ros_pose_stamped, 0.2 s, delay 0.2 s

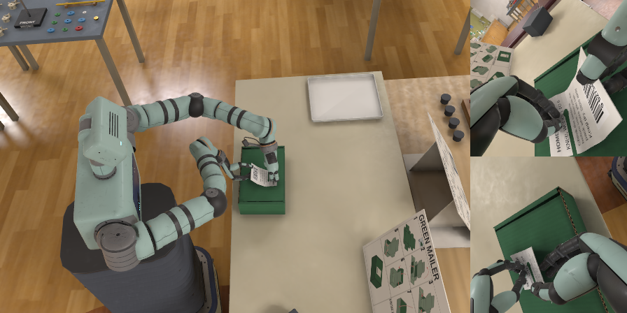R 476 119 134, 99 -4 -16, -16 -38 -91, 18, tips 13 24 104, 18 55 106, 4 54 105. L 553 98 94, 1 -1 -100, -14 99 -1, 0, tips 13 -34 103, 18 -46 104, 4 -47 104. Base. Camera 425 -829 1519, 0 59 -80, 98 -15 -11
right_pose: {position: {x: 0.4762, y: 0.1188, z: 0.1337}, orientation: {x: -0.624, y: 0.434, z: -0.546, w: 0.352}}
right_gripper: {position: 0.0177}
right_thumb: {thumb_x: 0.0127, thumb_y: 0.0242, thumb_z: 0.1043}
right_index: {index_x: 0.0177, index_y: 0.0547, index_z: 0.1057}
right_middle: {middle_x: 0.0037, middle_y: 0.0543, middle_z: 0.1055}
left_pose: {position: {x: 0.5526, y: 0.0984, z: 0.0937}, orientation: {x: -0.068, y: 0.998, z: -0.007, w: 0.003}}
left_gripper: {position: 0.0000}
left_thumb: {thumb_x: 0.0130, thumb_y: -0.0345, thumb_z: 0.1025}
left_index: {index_x: 0.0177, index_y: -0.0461, index_z: 0.1039}
left_middle: {middle_x: 0.0038, middle_y: -0.0472, middle_z: 0.1038}
base: {forward: 0.0000, left: 0.0000, turn_left: 0.000}

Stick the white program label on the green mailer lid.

right_pose: {position: {x: 0.4681, y: 0.1211, z: 0.1333}, orientation: {x: -0.624, y: 0.434, z: -0.546, w: 0.351}}
right_thumb: {thumb_x: 0.0122, thumb_y: 0.0239, thumb_z: 0.1044}
right_middle: {middle_x: 0.0037, middle_y: 0.0543, middle_z: 0.1054}
left_pose: {position: {x: 0.5524, y: 0.1022, z: 0.0810}, orientation: {x: -0.067, y: 0.998, z: -0.001, w: 0.001}}
left_gripper: {position: 0.0211}
left_thumb: {thumb_x: 0.0124, thumb_y: -0.0207, thumb_z: 0.1062}
left_index: {index_x: 0.0187, index_y: -0.0551, index_z: 0.1069}
left_middle: {middle_x: 0.0034, middle_y: -0.0542, middle_z: 0.1072}
base: {forward: 0.0000, left: -0.0002, turn_left: 0.000}
